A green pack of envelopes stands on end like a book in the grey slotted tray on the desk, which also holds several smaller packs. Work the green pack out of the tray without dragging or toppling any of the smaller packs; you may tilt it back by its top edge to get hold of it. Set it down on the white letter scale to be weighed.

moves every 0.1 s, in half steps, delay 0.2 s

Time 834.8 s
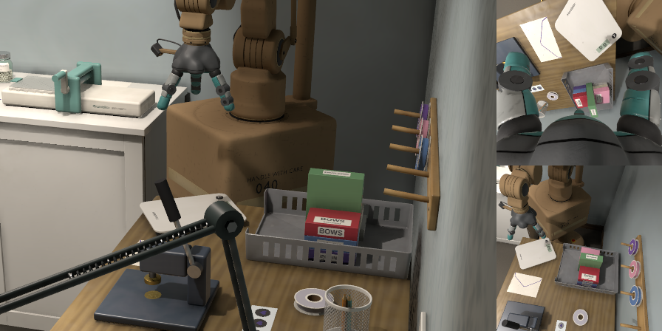C521 R476624680500600500583500555133t500420620i570540620m430540620e508533776

hold
R512502499500498500500t500504500i497498500m503498500
R528504495498496499500t500503501i496498502m504498502
R552508492497490497500t500509503i488493504m512493504
R571510487498482495500t500502499i499499499m501499499
R585512485496476494500t500502499i498499498m502499498
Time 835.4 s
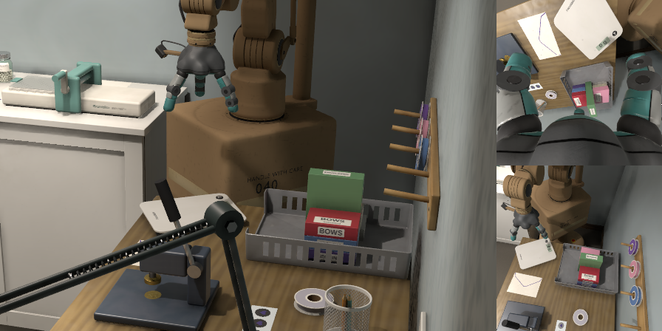C521 R482625679501600499581500558130t500424621i565538621m435537622e508533776

R595514483495472491500t500501498
R597516483494468489500t500505499i498499498m502499498
R595516483494466489500i497498499m503498499
R592518484491466490500t500506500i495497500m505497500
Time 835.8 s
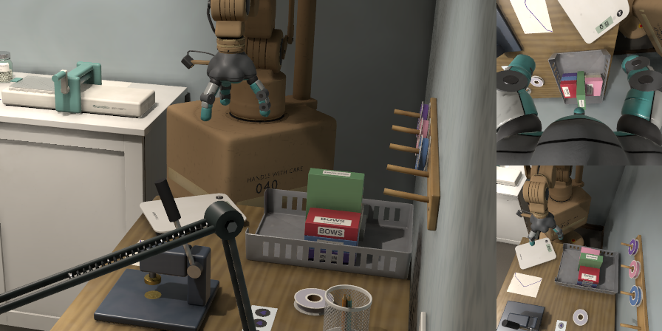C521 R501628676506600497568498573123t500428620i562536620m438536620e510533775

R590518483491466490500t500505500
R590518485494466489500t500507500i494496500m506496500
R590520483494466489500i492495500m508495500
R591524481494468489500t500507500i490494500m510494500
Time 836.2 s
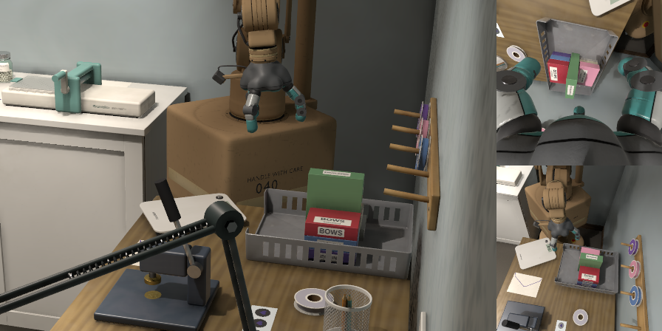C521 R521632673514599495548498588110t500435620i557533620m443533620e512534772

R595528483494470489500i496498500m504498500
R590532483493472491500t500505500i496498500m504498500
R581536485494476493500t500505500i497498500m503498500
R562538488496484494500t500502500
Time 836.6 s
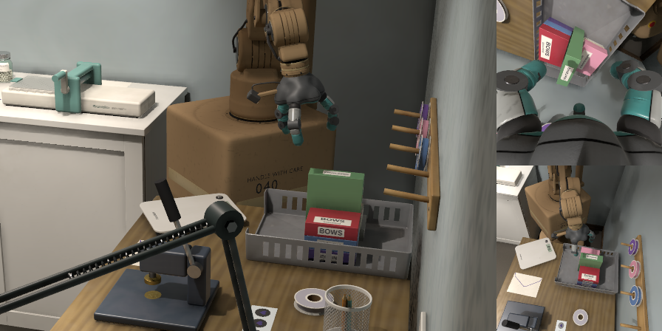C521 R540638669522597495527499596094t500442620i549529620m451529620e516536764

R541534492t500508500i490494499m510494499
R519522495499498497500t500501500i499500500m501500500
R507510499t500506499i494497499m506496499
Rt500499500i503502500m497502500
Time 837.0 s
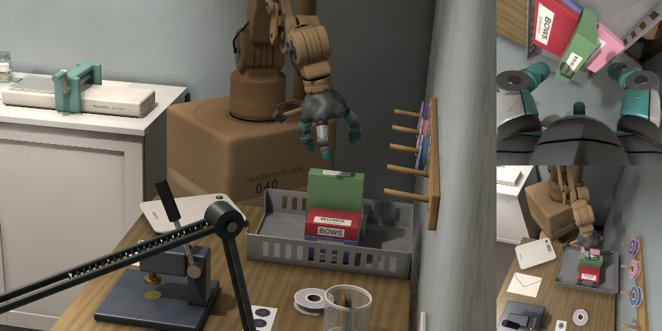C521 R550645667525597495520500598081t500447620i543525619m457525619e519538758

hold
hold
R499516497
R501534494t500502500i499499500m501499500
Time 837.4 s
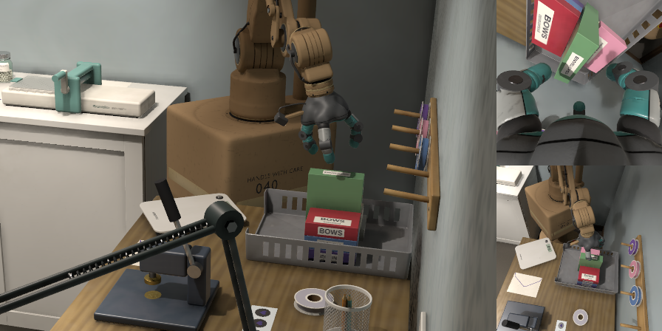C521 R550646668525597495520500598085t500447620i545526619m455526619e519538758

R507552490i497498500m503498500
R512560492t500506499i492495499m508495499
R515558496t500502500i498499500m502499500
R513550499t500504500i497498500m503498500
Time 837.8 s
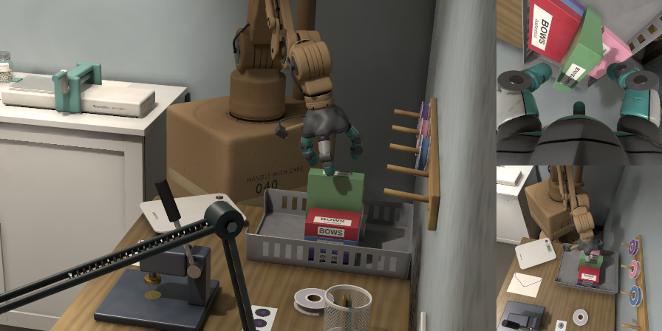C521 R551656666525597495520500598079t500449619i543525619m457525619e521542750

R509538500t500505500i496498500m504498500
R505528498t500505500
R503514499t500503500i498499500m502499500
Rt500505499i494496499m506496499
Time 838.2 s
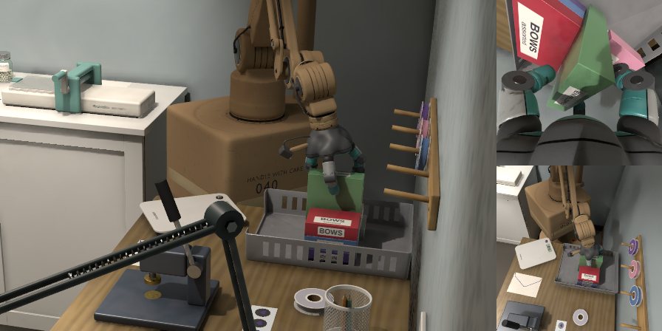C521 R554664666525597495520500598070t500455619i539523619m461523619e523546744

Rt500501500i499500500m501500500
Rt500503500i497498500m503498500
R500500500t500506501i496498501m504498501
Rt500509501i493496501m507496501
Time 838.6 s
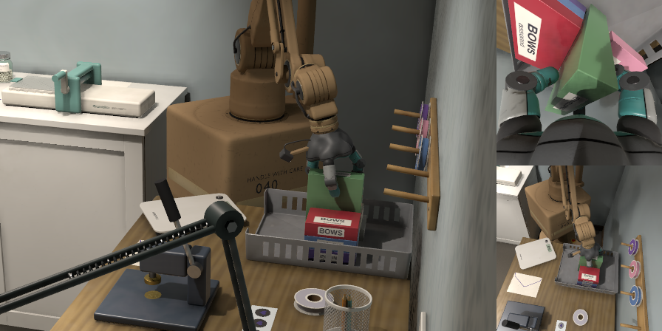C521 R554665666525597495520500598063t500458619i536521619m464521619e523546743

Rt500511500i491495500m509495500
Rt500503498i495497498m505497498
Rt500507495i489493493m512493493
Rt500514491i482489487m519489487
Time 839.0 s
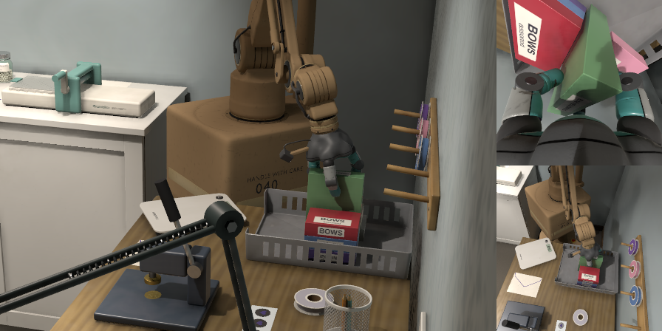C521 R554665666525597495520500598050t500465620i531518620m469518620e523546743

Rt500516491
Rt500520490i485491491m516491490
Rt500521490i487492493m513491492
Rt500520491i488492493m513491492
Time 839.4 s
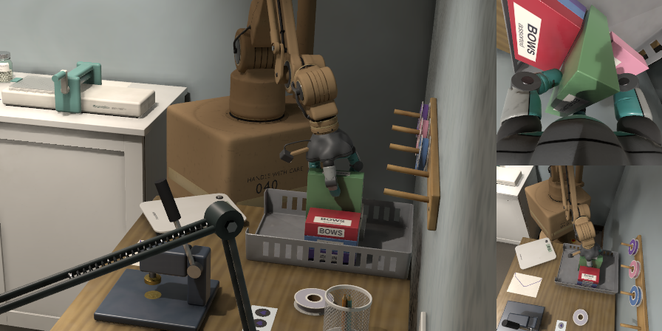C521 R554665666525597495520500598041t500463619i524514616m476514616e523546743

Ri488491492m513491491
Ri489491491m512491490
Rt500520490i489491491m512490490
Ri489491492m511490491
R500496500i490490492m511490491
Ri490490492m511489491
R499496502i490490492m510489491
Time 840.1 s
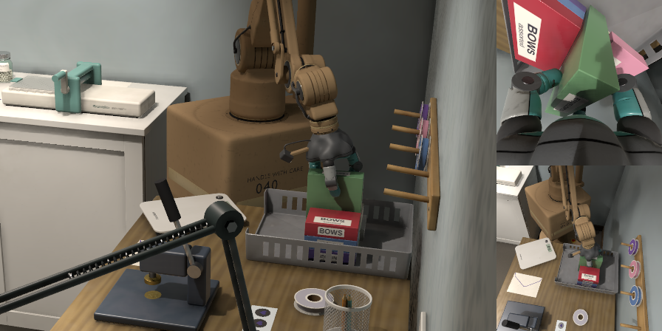C521 R554665666525597495520500598040t500463619i523513617m476514617e523546743

Ri490489492m510489491
Ri491489492m510489491
R500496500i491489492m510488492
R500484500i491489492m509488492
R499468502t500521489i492489492m509488491
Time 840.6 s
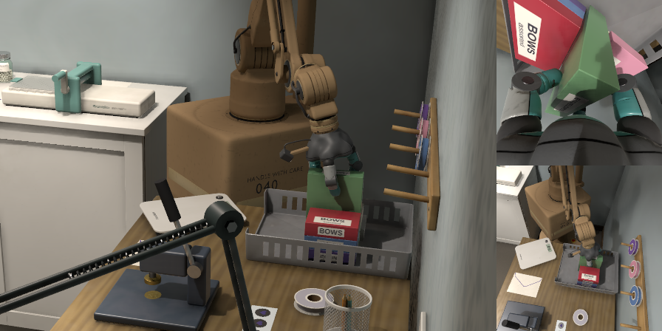C521 R554665666525597495520500598040t500463619i523513617m476514617e523546743

R495446502i492488492m509488491
R490428502i492488492m509488491
R483418504i492488492m508488491
R476418505i493488492m508487492
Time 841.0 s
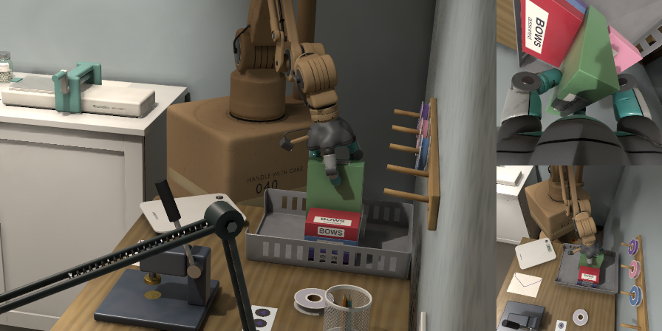C521 R553655666525597495520500598040t500463619i523513617m477514617e521542750

R475432507i493488493m508487492
R480450506i493488493m508487492
R489472504i494488493m507487492
R496488500i494488493m507487492
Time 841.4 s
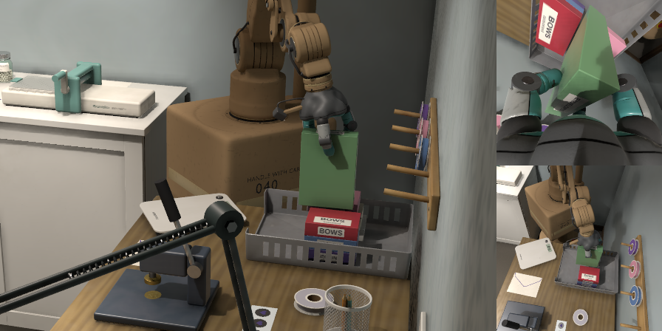C521 R548640667525597495520500598040t500463619i523513617m476514617e518537760

Ri494488493m507487493
Ri494487494m506487493
Ri495487494m506487493
Ri495487494m506486493
R500500500i495487494m506486493
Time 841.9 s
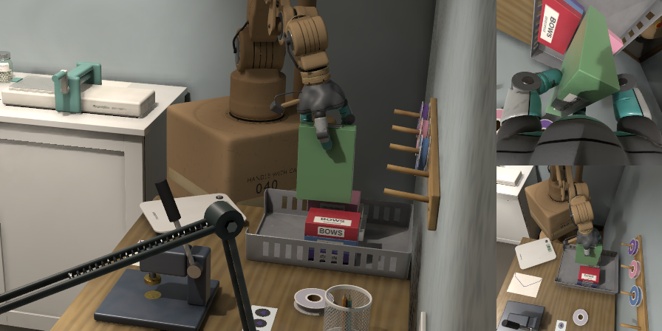C521 R548639667525597495520500598040t500463619i523513617m476514617e518537761

Ri496487494m505486493
Ri496487494m505486493
Rt500521488i496487494m505486493
Ri496487494m505486493
Ri496486494m505486493
R489498506500502500500i496486494m505486493
R468498512500506500500i496486494m505486493
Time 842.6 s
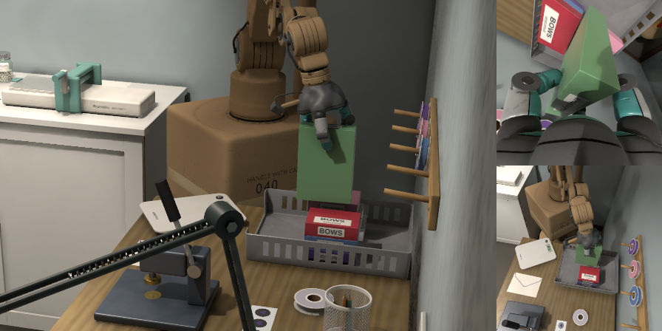C521 R548639667525597495520500598040t500464619i523513617m476514617e518537761

R442498523500510500500i497487494m505486493
R419498530500516500500i497487494m505486493
R405498537500522500500i497487494m504486493
R398498538499528502500i497487495m504486494
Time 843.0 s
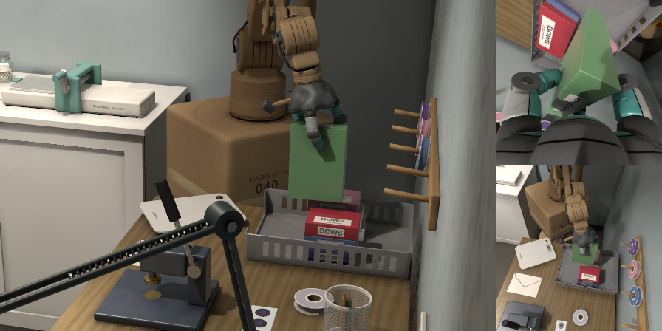C521 R539639670525597494525500597040t500464619i523514616m476514617e515536766

R394498539499530502500i497487495m504486494
R393498541500532500500i497487495m504486494
R393498541500534500500i497487495m504486494
R394500539501534503500t500521488i497487495m504486494
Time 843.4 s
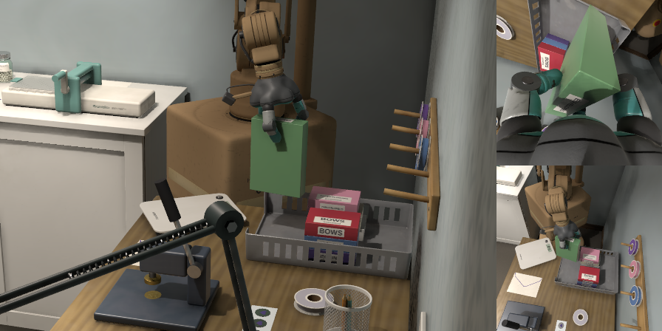C521 R518639678524596488544500590040t500464619i523514616m476514616e511533775

R394506539501534503500i497487495m504486494
R394512539500532500500i497487495m504486494
R396522538500530500500i497487495m504486494
R401536537501528503500i497487495m504486494
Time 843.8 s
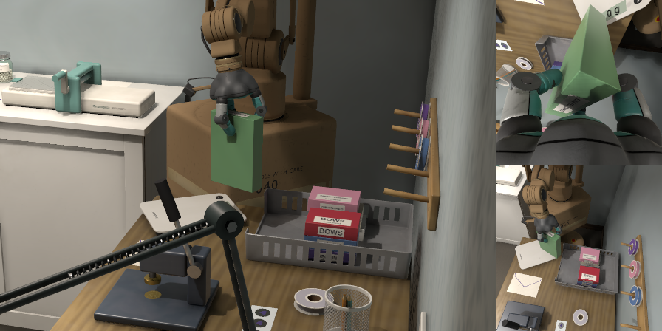C521 R495641686520596483565500576040t500464618i523514616m476514616e509533780

R417552531501522503500i497487495m504486494
R438566521501514503500i497487495m504486494
R464566513t500522488i497487495m504486494
R485554504i497487495m504486494
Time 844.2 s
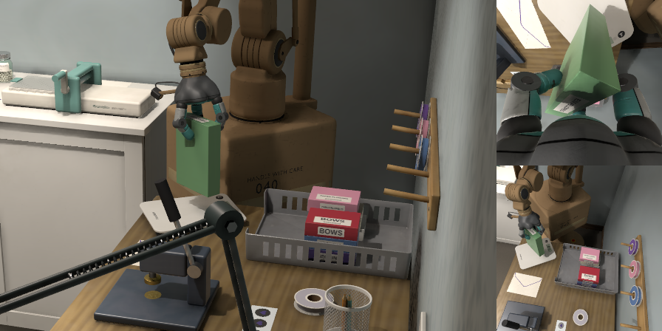C521 R476650693517596480577500564040t500464618i523514616m476514616e503534773

R497532501i497487495m504486494
R500512500i497487495m504486494
Ri497487495m504486494
Ri497487495m504486494
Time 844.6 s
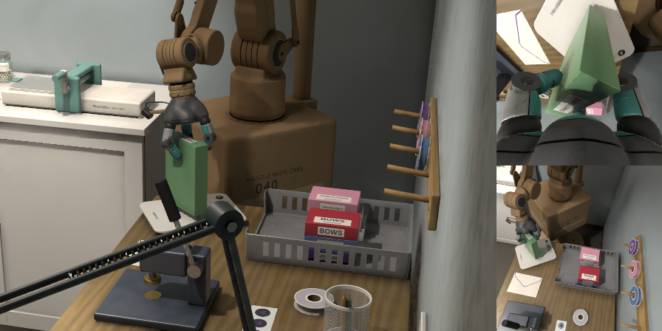C521 R473660694516597480578500563040t500464618i523514616m476514616e499536766

Ri497487495m504486494
R500500500i497487495m504486494
R499504502i497487495m504486494
R499508502i497487495m504486494
R500510500i497487495m504486494
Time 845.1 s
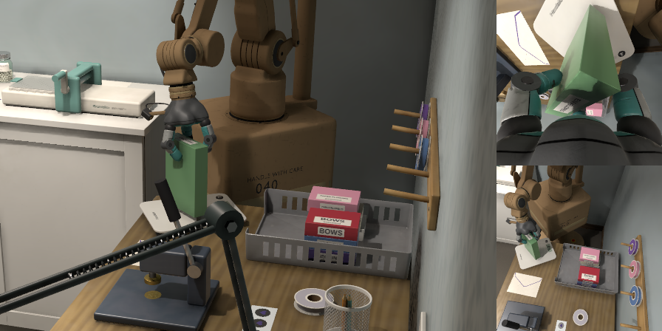C521 R473660694516597480578500563040t500464618i523514616m476514616e498537766

R500510500i497487495m504486494
R500508500i497487495m504486494
R500498500i497487495m504486494
Ri497487496m504486495
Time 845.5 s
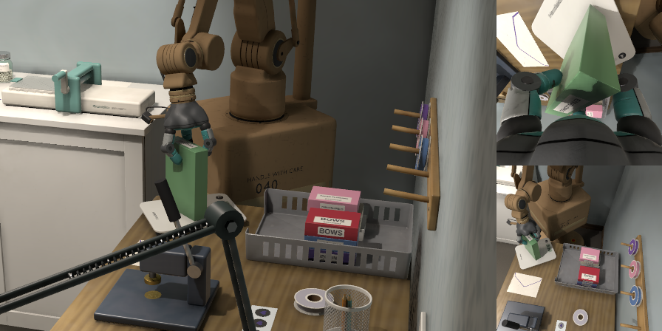C521 R473662694516597480578500563040t500464618i523514616m476514616e497537764

Ri497487495m504486494
R499498502i497487495m504486494
Ri497487495m504486494
Ri497487495m504486494
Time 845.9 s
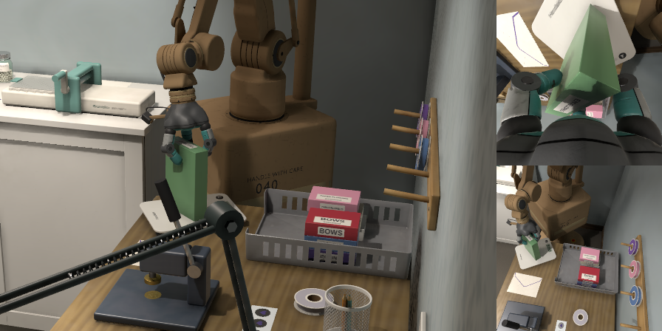C521 R473662693516597480578500563040t500464618i524514616m476514616e497537764

R500500500t500518491i497490497m504490496
Rt500507497i499497499m502496499
Rt500499500i501500500m499500500
hold
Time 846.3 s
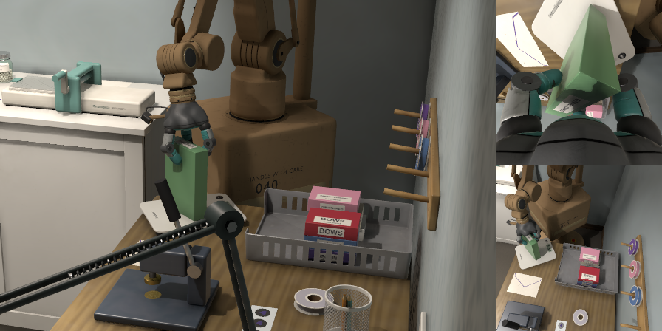C521 R473662694516597480578500563040t500463618i524514616m476514617e497537764

Ri501501500
Rt500501500m499501500
Rt500499499i503502500m497502500
Rt500497499i505503500m496503500
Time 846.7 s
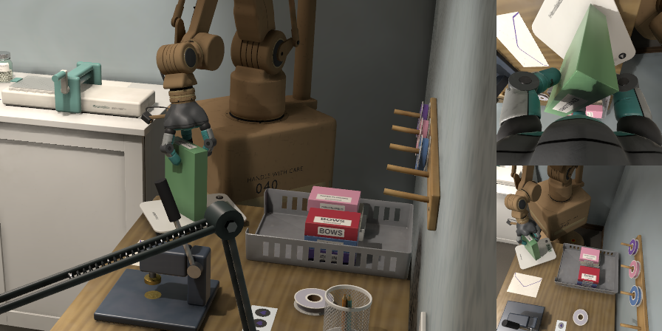C521 R473662694516597480578500563043t500461619i524514616m475514617e497537764

Rm496503500
Rt500498500m498501500
R499498502t500498501i506503502m494503502
R498486504t500495501i509505503m491505502
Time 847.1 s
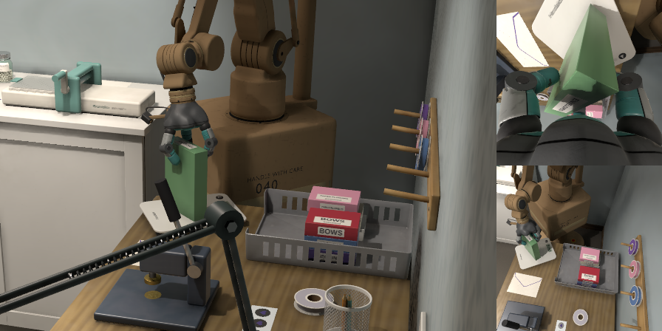C521 R473662694516597480578500563051t500458618i528516616m472516617e497537764

R495470507t500491501i512507503m488507502
R493448512t500489501i513508502m487508502
R489432515t500488501i513507501m487508501
R488422517t500493500
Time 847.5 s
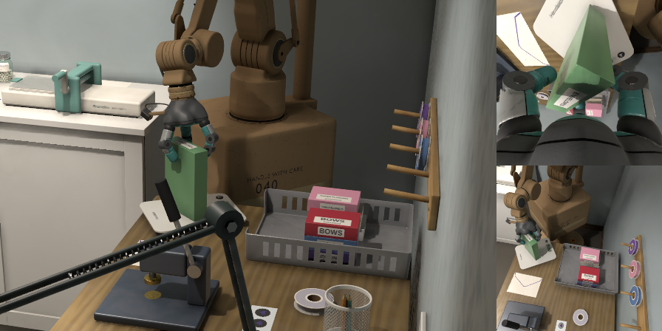C521 R472658695516597480578500563069t500451619i538522619m463522619e500535770

R488422517
R489432515t500500499
R492448509t500501500
R494470504
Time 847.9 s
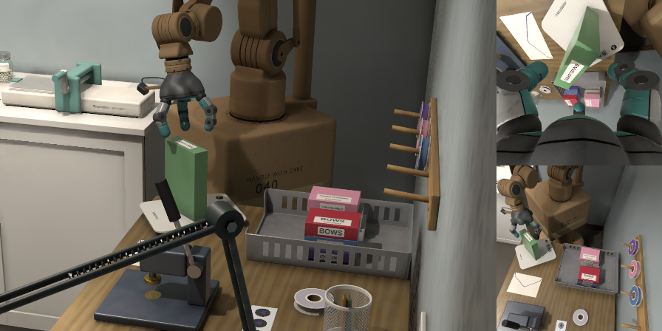C521 R470642698516597480578500563091t500443620i548527620m452528620e508532784

hold
hold
hold
hold
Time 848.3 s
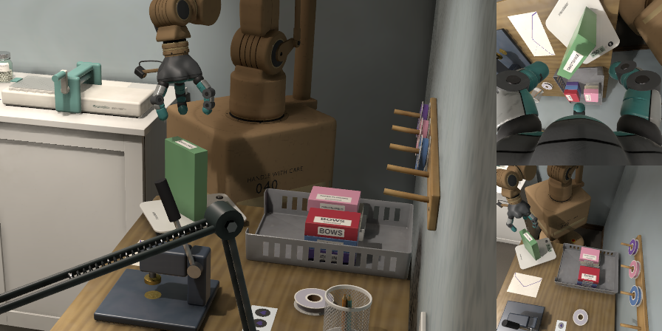C521 R469637699516597480578500563091t500444620i548528620m452528620e510532786

hold
hold
hold
hold
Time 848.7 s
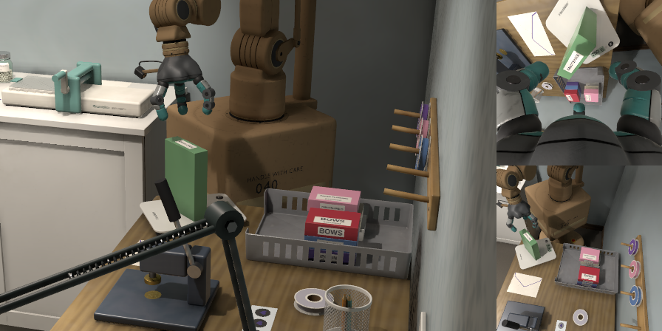C521 R469637699516597480578500563091t500444620i548528620m452528620e510532786

hold
hold
hold
hold
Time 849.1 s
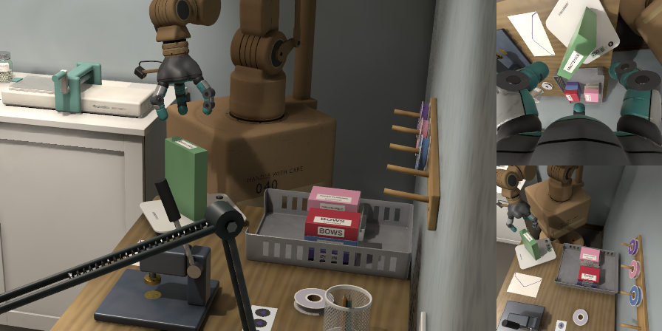C521 R469637699516597480578500563091t500444620i548528620m452528620e509532786

done
